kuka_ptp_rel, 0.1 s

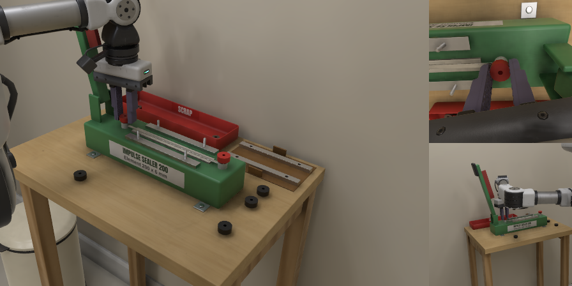R joints -69 93 86 99 86 93 149, 728 174 90, 0 0 -100, -2 100 0, 22. Torso joints 591. Base. Camera 76 -327 487, 79 36 -49, 43 -90 5

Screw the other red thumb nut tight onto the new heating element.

GRIP(35.5)
